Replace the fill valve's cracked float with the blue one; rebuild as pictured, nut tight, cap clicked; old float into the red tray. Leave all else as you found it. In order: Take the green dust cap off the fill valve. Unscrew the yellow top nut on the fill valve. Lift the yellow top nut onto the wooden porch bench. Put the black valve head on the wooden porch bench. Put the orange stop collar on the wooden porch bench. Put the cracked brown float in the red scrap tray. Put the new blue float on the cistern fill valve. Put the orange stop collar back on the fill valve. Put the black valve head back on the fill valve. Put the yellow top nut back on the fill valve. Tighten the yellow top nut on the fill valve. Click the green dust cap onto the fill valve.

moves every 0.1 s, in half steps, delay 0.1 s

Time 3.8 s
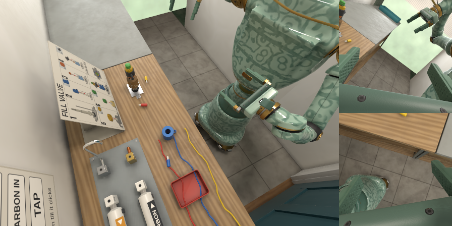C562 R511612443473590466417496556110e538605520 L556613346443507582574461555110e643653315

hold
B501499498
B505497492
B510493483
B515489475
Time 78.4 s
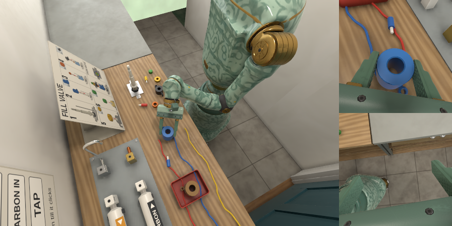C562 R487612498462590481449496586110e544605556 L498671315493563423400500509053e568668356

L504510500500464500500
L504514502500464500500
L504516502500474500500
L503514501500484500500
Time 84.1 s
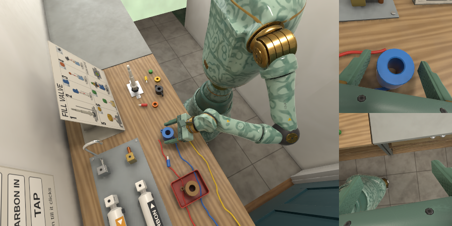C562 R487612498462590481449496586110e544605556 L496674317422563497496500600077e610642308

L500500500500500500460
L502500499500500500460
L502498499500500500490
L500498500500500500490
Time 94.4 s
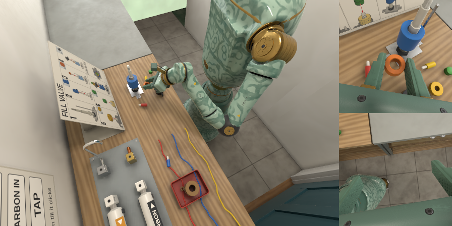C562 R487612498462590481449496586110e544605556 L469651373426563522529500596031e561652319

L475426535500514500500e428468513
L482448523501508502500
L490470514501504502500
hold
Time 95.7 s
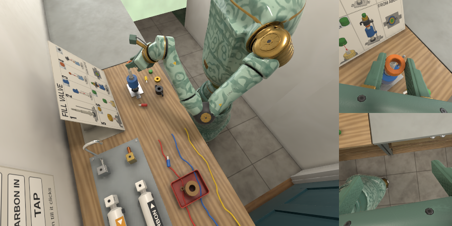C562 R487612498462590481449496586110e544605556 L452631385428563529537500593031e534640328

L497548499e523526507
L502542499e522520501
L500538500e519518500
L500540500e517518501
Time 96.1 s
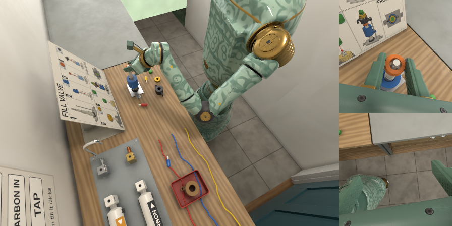C562 R487612498462590481449496586110e544605556 L450640386427562529537500593031e537644330

L500542500e520518502
L502542499e520516502
L502532499e515512502
L500524500
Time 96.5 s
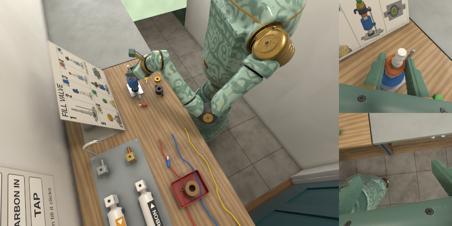C562 R487612498462590481449497586110e544605556 L450649386427563529537500593031e541648331

L500512500
hold
hold
hold
L502500499499500498513
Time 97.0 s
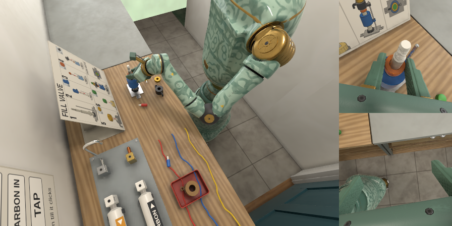C562 R487612498462590481449497586110e544605556 L450652386427562529537500593031e542649331

hold
L500498500
hold
L503494501
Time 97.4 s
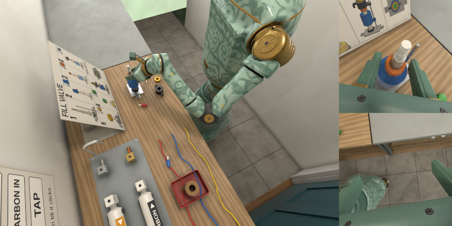C562 R487612498462590481449497586110e544605556 L450652386428563529537500593044e542648331

L514480496
L530468491500500500518
L556484488500498500500
L581514489500496500500e560526479
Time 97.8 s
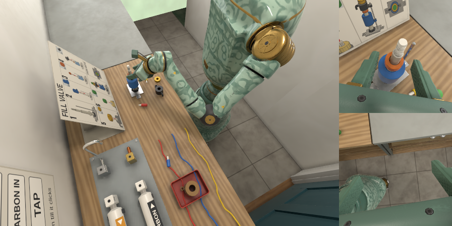C562 R487612498462590481449497586110e544605556 L454648384428563528537500593062e542648329

L589542491500494500500e581538482
L589556491500492500500e589538484
L588562494500492500500e593532486
L587562495500494500500e596526487
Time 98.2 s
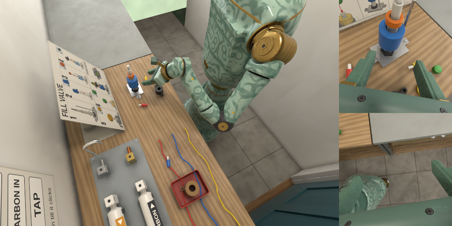C562 R487612498462590481449497586110e544605556 L472656382426563525532500595062e557654325

L582558495501494497500e592518489
L573550496501494497500
L551534498500496500500
L529520498
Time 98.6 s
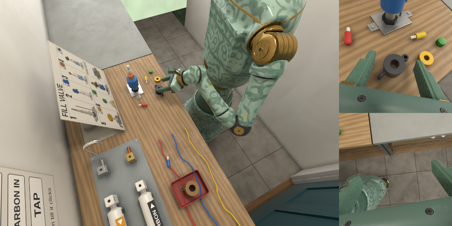C562 R487612498462590481449497586110e544605556 L489668381426563522528500596062e576658322

L512510500
hold
L500500500
hold
L497502499
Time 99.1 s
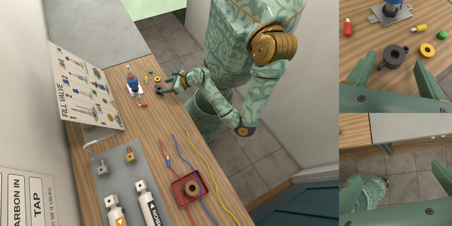C562 R487612498462590481449497586110e544605556 L491670381425563522528500596062e581658321

L483520503500498500500
L468536509
L464538511
L469530510
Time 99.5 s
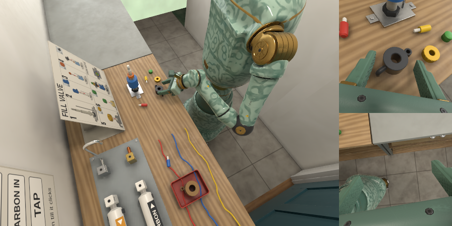C562 R487612498462590481449497586110e544605556 L487675382425563521527500596062e579659323

L482516505
hold
hold
L502500499500500500460
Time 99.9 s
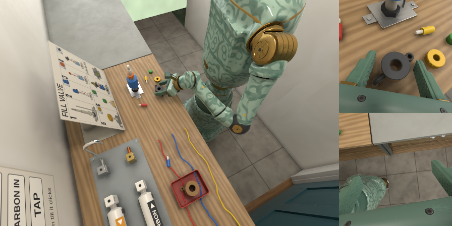C562 R487612498462590481449496586110e544605556 L483678383425563521527500596062e577660324

L500500500500500500460
L500500500500500500460
L500500500500500500490
L500500500500500500490
L500500500499500498490
hold
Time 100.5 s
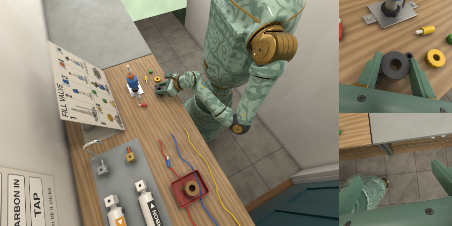C562 R487612498462590481449497586110e544605556 L483678383425563521527500596043e577660324

L502500499500500500500
hold
hold
hold
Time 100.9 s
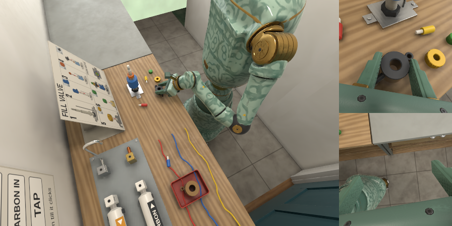C562 R487612498462590481449497586110e544605556 L483678383425563521527500596043e577660324

L498480501
L494456499e483500506
L483430496500502500500e463496502
L471416492500504500500e443486496
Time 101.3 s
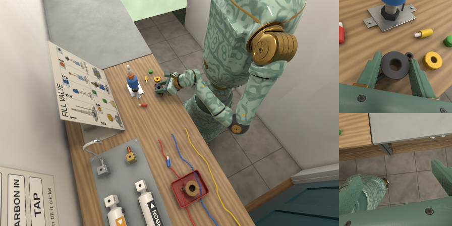C562 R487612498462590481449497586110e544605556 L483674383425563521527500596043e575660325

L464410492500506500500e431478492
L463410490500508500500e426472492
L462408489500508500500e426468492
L462410489500508500500
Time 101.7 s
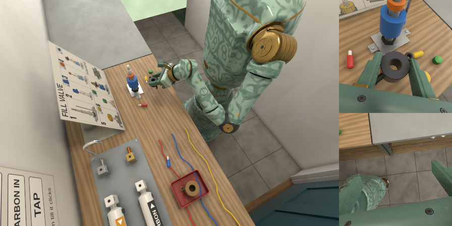C562 R487612498462590481449497586110e544605556 L476656381426563524531500595043e562655324

L464418492500506500500
L469428491500506500500
L480448494
L490472495e479488501
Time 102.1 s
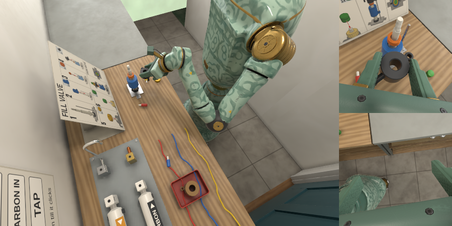C562 R487612498462590481449496586110e544605556 L468638379428563528536500593043e547647322

L496488498
hold
hold
hold
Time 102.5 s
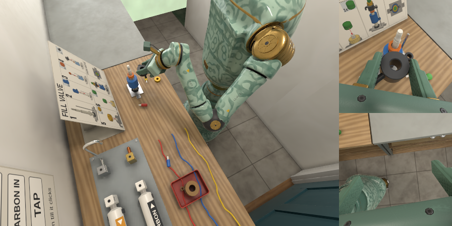C562 R487612498462590481449497586110e544605556 L466634379428563528536500593043e544645322

L479480508499502503500
L453462520
L431464529
L422476533e443476548
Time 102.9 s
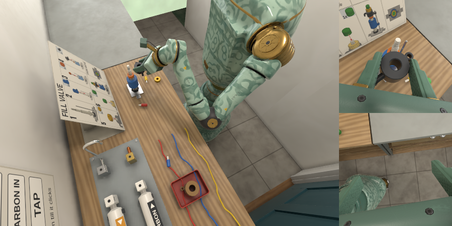C562 R488612498462590481449496586110e544605556 L462631381428563529537501593043e539642324

L439504524
L468532513
L490546504
L498544501
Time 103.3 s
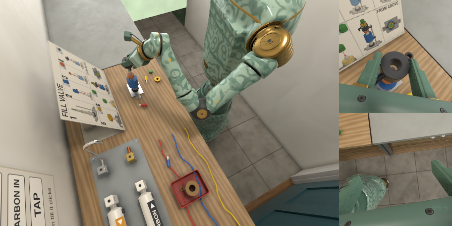C562 R487612498462590481449497586110e544605556 L449631386428563529537501593043e532640331

L500540500
L500534500
L502530499
L499528498e515516505
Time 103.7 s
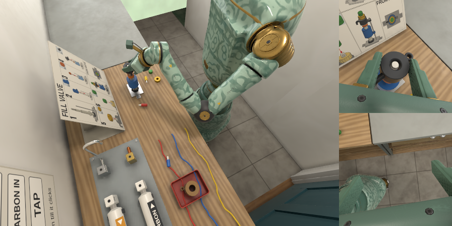C562 R487612498462590481449497586110e544605556 L449640386428563529537501593043e536644331

L500524500
L500518500
L500512500
hold
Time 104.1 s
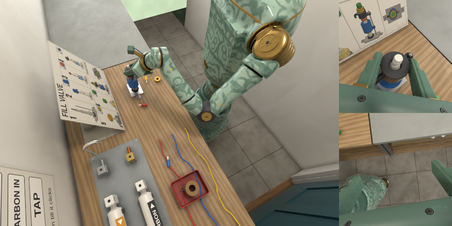C562 R488612498462590481449497586110e544605556 L449645386427562529537501593043e539646332

hold
L500502500
L500502500499500498519
hold
L500500500
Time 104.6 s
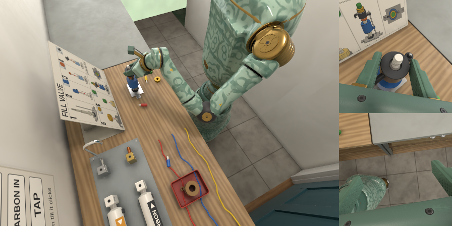C562 R487612498462590481449497586110e544605556 L449645386427563529537501593060e539646332

hold
L503494498
L513480494
L525464491
